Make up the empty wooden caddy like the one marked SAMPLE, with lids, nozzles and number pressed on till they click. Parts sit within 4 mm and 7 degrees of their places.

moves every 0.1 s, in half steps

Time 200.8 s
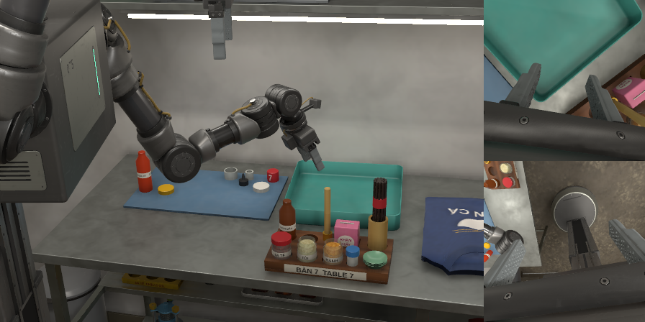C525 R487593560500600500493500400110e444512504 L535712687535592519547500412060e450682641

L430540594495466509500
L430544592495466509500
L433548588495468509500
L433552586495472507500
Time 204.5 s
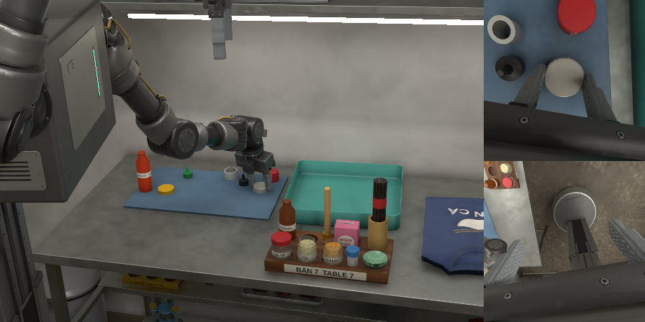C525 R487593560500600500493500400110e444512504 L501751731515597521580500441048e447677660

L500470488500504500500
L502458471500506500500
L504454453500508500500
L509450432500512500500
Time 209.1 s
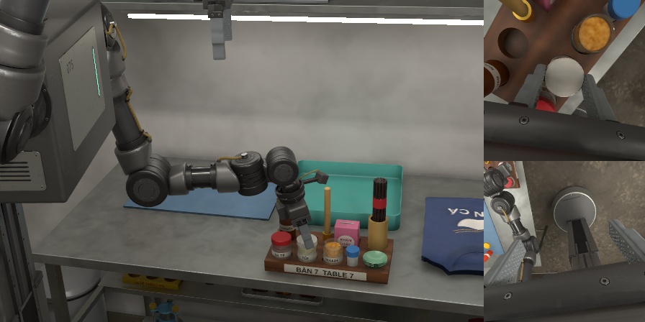C525 R487593560500600500493500400110e444513504 L528736627526596504515500401048e436689625

L500484498
L498488498
hold
hold
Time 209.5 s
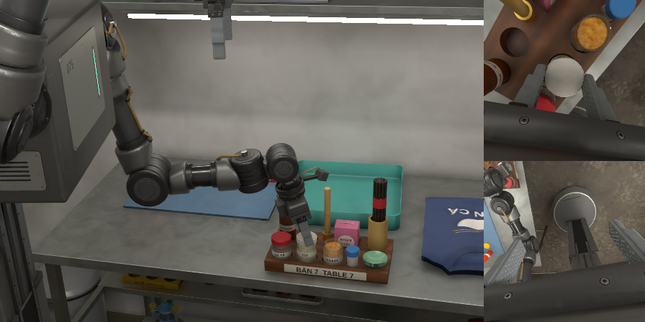C525 R487593560500600500493500400110e444512504 L528734627526597504515500401048e436689626

hold
L500508500
L500514498
L498510498
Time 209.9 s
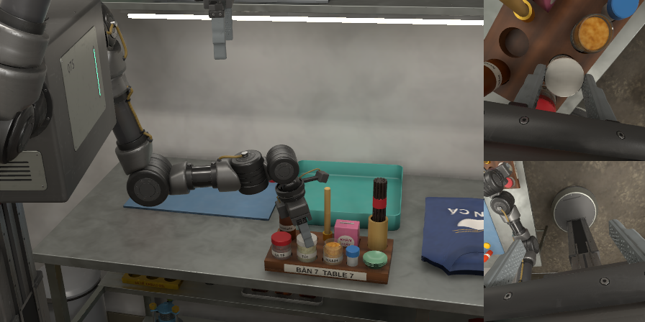C525 R487593560500600500493500400110e444512504 L528735627526597504515500401048e436689626

L498502498500500500512
hold
L500500500
hold
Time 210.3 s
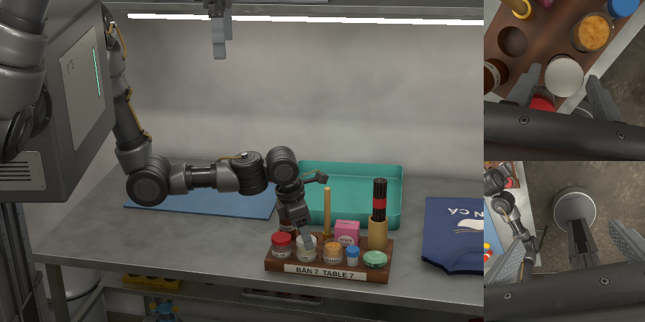C525 R487593560500600500493500400110e444512504 L528736627526597504515500401060e436689626

L500498500
L500484500
L498468500
L487460508502494498500
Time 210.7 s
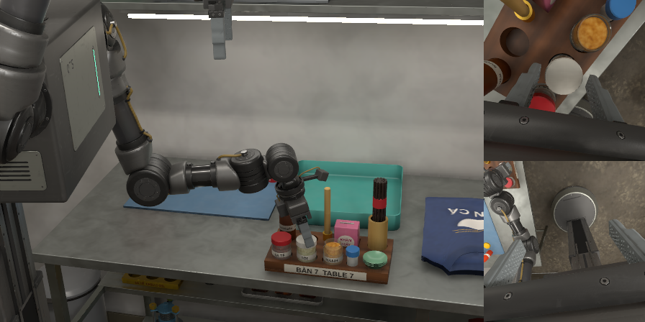C525 R487593560500600500493500400110e444512504 L528733627526597504515500401060e436689626

L472460516501486496492
L451460529499478496500
L437456539499472496500
L420456549500466498500
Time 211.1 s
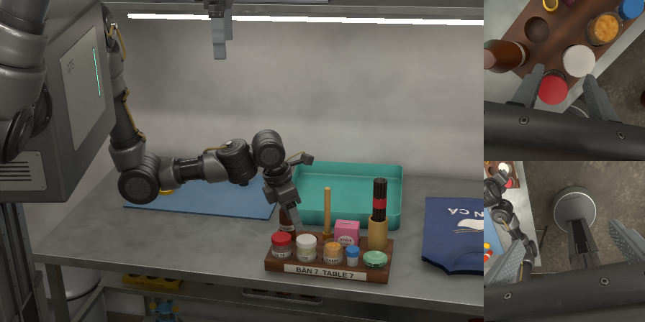C525 R487593560500600500493500400110e444512504 L519724632528596508528500404052e429690632

L411456557502460498500
L407462561502458498500
L408466563502458498500
L410474563500460498500
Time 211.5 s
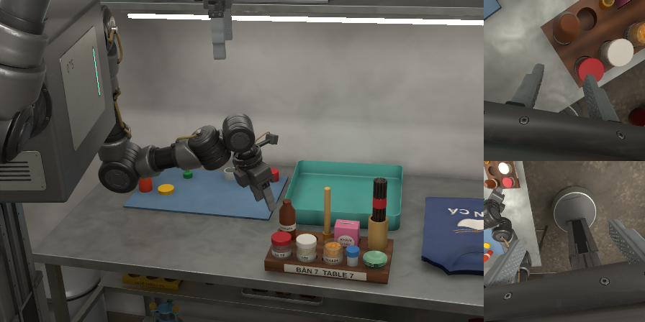C525 R487593560500600500493500400110e444512504 L501716643526595516553500415052e415689647

L412478563502460500500
L410486567502458500500
L413492569502458500500
L413500573502458500500e421472541
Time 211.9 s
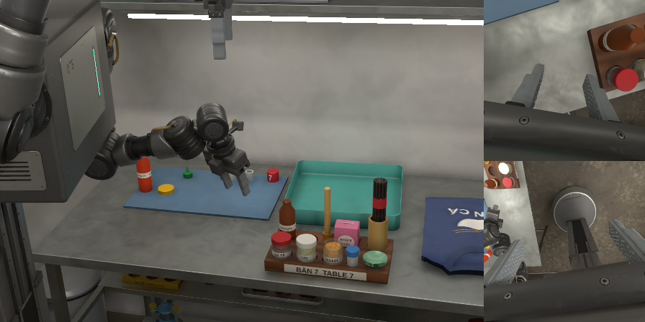C525 R487593560500600500493500400110e444512504 L484713656522595524575500433052e400685657

L413504574502458500500e420470535
L414510576502460500500e422472519
L414514580502460500500e424476504
L416516582504458499500e430480491
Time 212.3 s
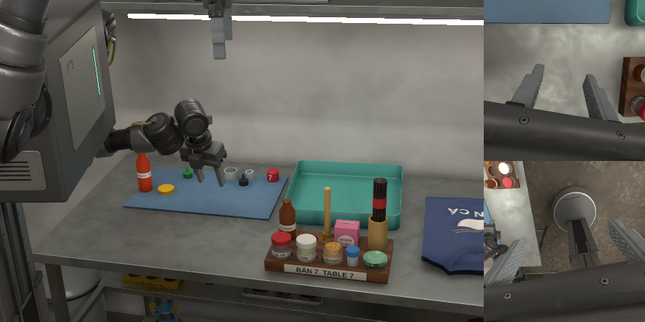C525 R487593560500600500493500400110e444512504 L467715672515594529590499456052e385679661

L419518584504458499500e441486480
L421520584504458499500e453494470
L421520588502460500500e467502464
L421518590502460500500e483508464
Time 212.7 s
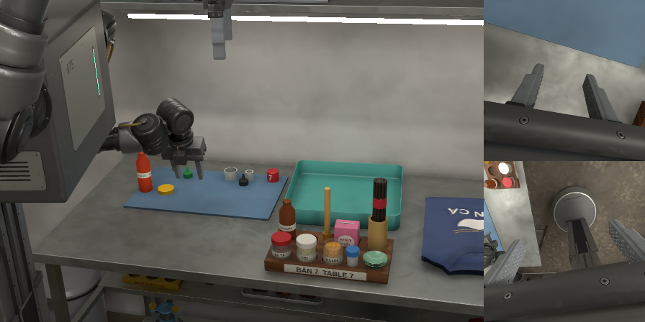C525 R487593560500600500493500400110e444512504 L451718688506594534599499484052e375678655

L422516592502458502500e497510466
L424510593504458501500e507512477
L424506595504458501500
L427500597502458502500
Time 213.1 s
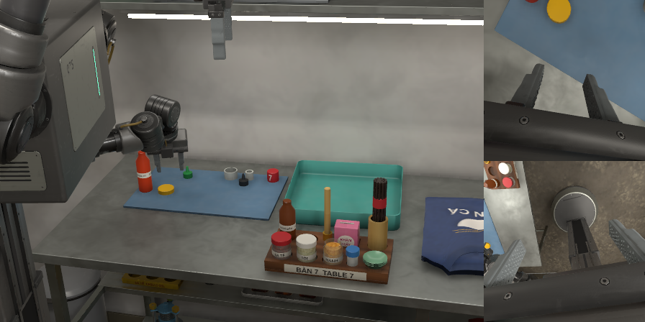C525 R487593560500600500493500400110e444513504 L436720707496593536599499512052e376681649

L427496597502458502500
L428490597502460502500
L432488592502464502500
L440488581502466500500
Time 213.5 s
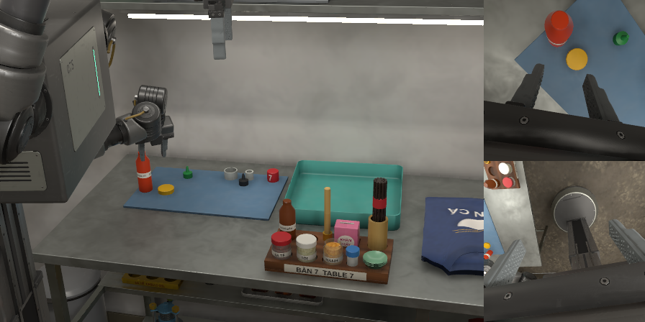C525 R487593560500600500493500400110e444513504 L421719726486593534592500539052e382682653

L451488569502470500500
L463492554500478502500
L473494538500484502500
L485498520
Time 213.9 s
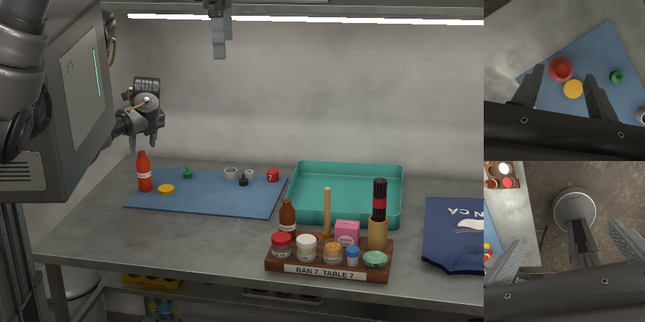C525 R487593560500600500493500400110e444513504 L413717737480593531584500554052e385680660

hold
hold
hold
hold
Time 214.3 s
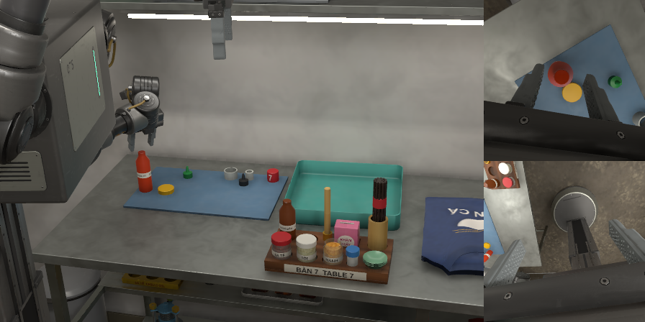C525 R487593560500600500493500400110e444513504 L412717738480593531584500555052e386680660

L500508498
L498520498
L498532498
L500538498
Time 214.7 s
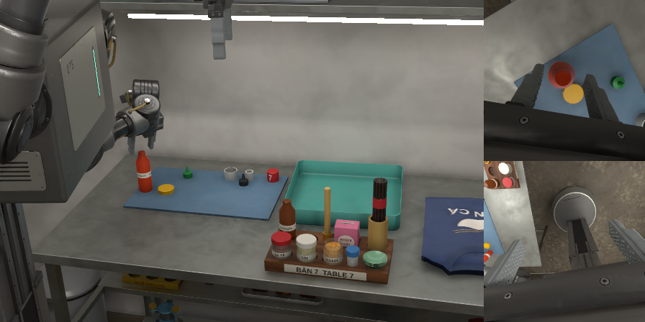C525 R487593560500600500493500400110e444513504 L412720738480593531584500555052e388682658

L502550500
L500558500
L500554500
L500542498
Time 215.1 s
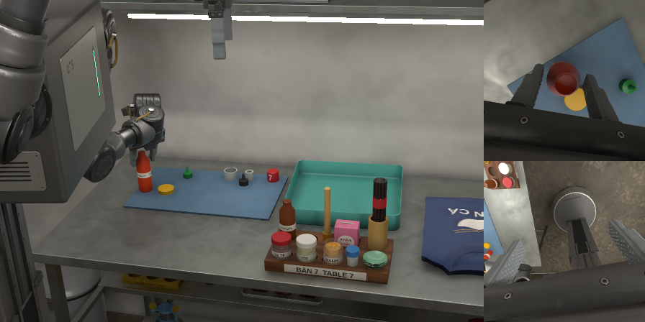C525 R487593560500600500493500400110e444513504 L412731738480593531584500555052e397686653

L500528500
L500516500
hold
hold
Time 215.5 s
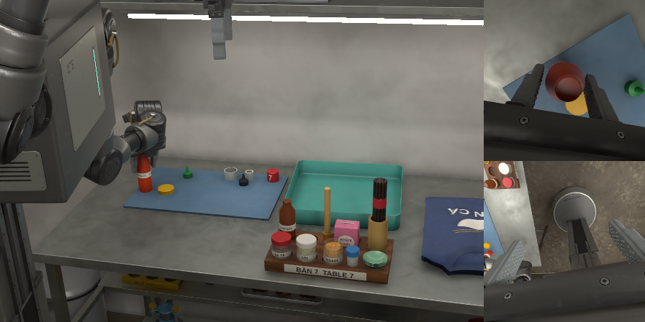C525 R487593560500600500493500400110e444513504 L412735738480593531584500554052e400687651

hold
L500500500500500502488
hold
hold
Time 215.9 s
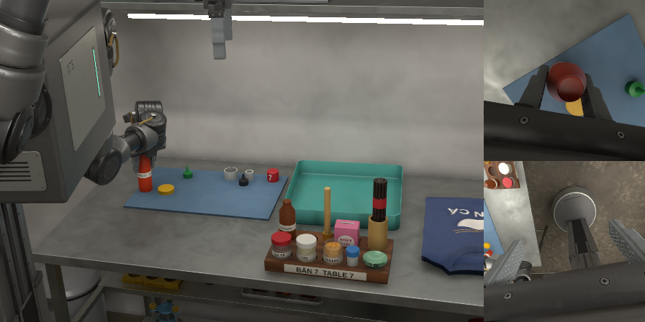C525 R487593560500600500493500400110e444513504 L412735738479593532584500554041e400687651

hold
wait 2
L500482500500500500497
L502466498
L512456496502506500500
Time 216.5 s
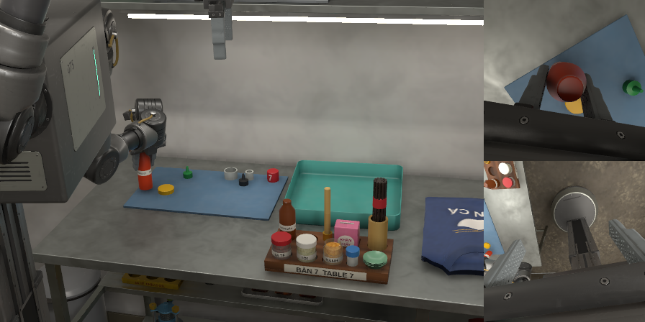C525 R487593560500600500493500400110e444513504 L412732738479593531584501555041e397686653

L529458490502512500500
L552460483502520500500
L573464476500526500500
L593468471500532502500
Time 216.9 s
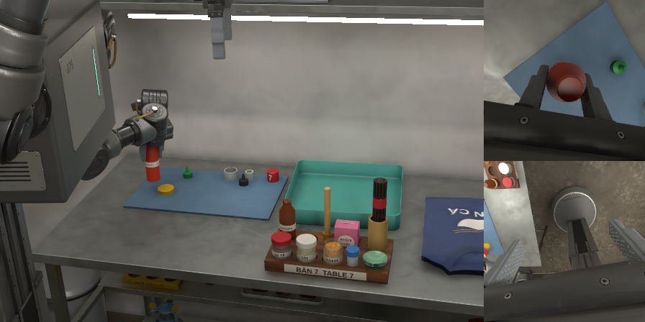C525 R487593560500600500493500400110e444513505 L422724735483592535590500544041e391684655

L605472469502536502500
L611476469502538500500
L615478470502538500500
L615478472502538500500
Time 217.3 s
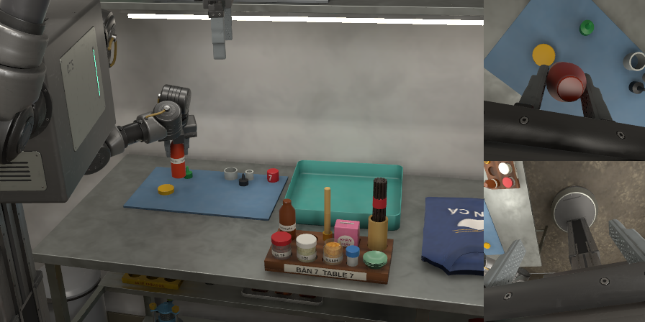C525 R487593560500600500493500400110e444513505 L443720729491592539598501520041e393682660

L618478476504538499500
L620480477504540499500
L618480480504540499500
L618482480504540499500
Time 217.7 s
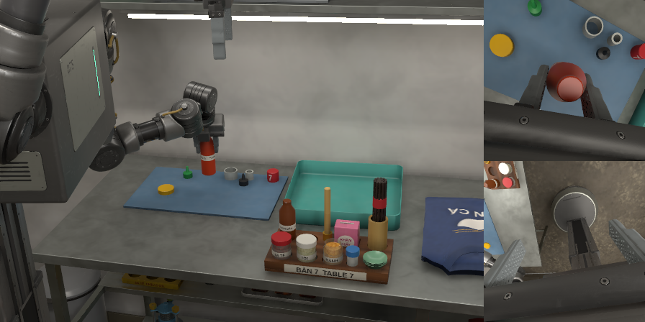C525 R487593560500600500493500400110e444513505 L466716724502591542600501494041e403683663

L618480480504540497500
L616482478504538497500
L616484474504538497500
L615488468504540497500
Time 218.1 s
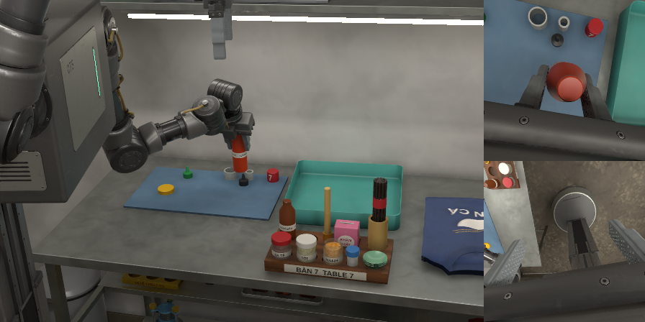C525 R487593560500600500493500400110e444513504 L489713720514589542595501468041e418684661

L611490458504540497500
L606494447504540497500
L598496438504540497500
L585502426502540498500
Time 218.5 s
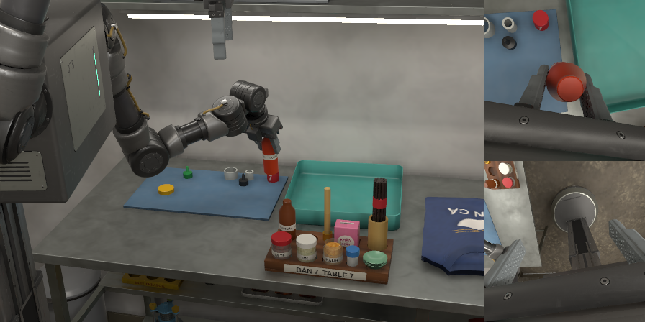C525 R487593560500600500493500400110e444513505 L510712710526588539582500443041e431685655

L573506417502540498500
L560510409500540500500
L549512404500540500500
L542514397498540500500
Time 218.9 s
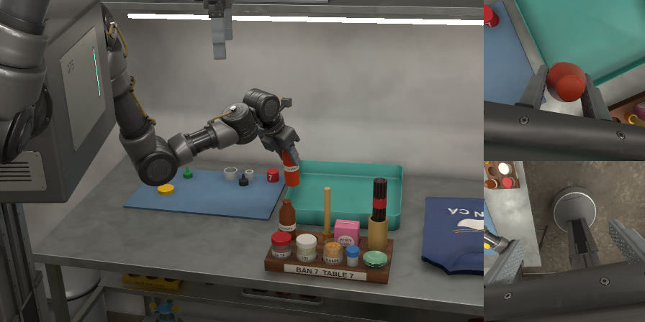C525 R487593560500600500493500400110e444513505 L523714693536588531564501423041e436687645

L536518392498540500500
L531520389498540502500
L525522388499538504500
L519522388497536505500
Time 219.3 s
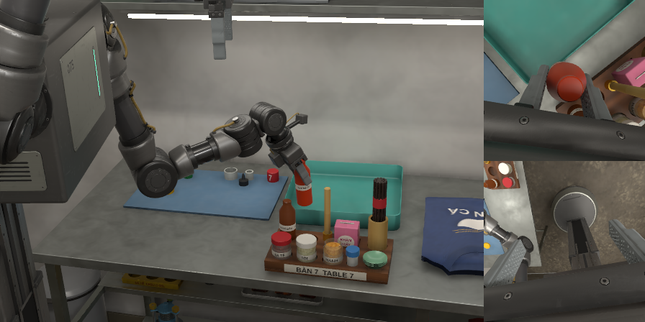C525 R487593560500600500493500400110e444513505 L530718671541589519541501409041e437688633

L514524395497532506500
L509524406497528508500
L506522425497524508500
L501524449497516508500
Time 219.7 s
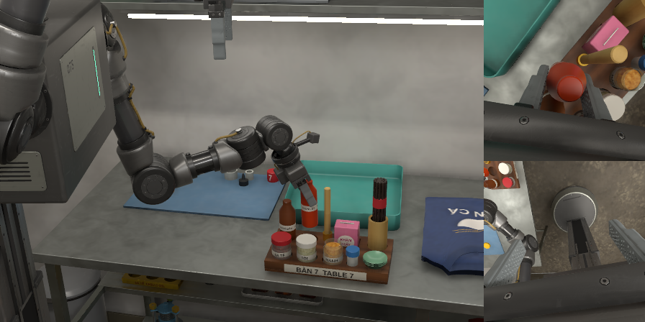C525 R487593560500600500493500400110e444513505 L532723652539591509522501402041e437689627

L500524470497510506500
L498516486499504504500
hold
hold
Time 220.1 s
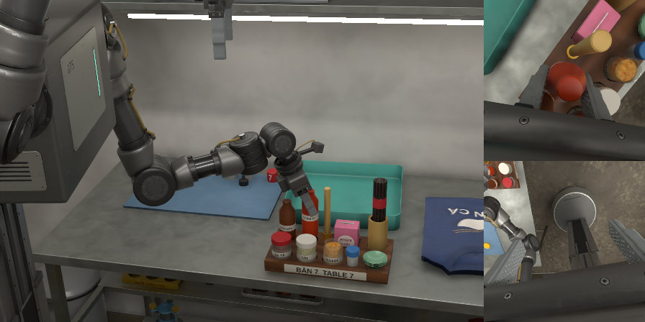C525 R487593560500600500493500400110e444513504 L532726648537593507517500402041e438689625

hold
hold
L496506501
L496514501500502500500
L496520499
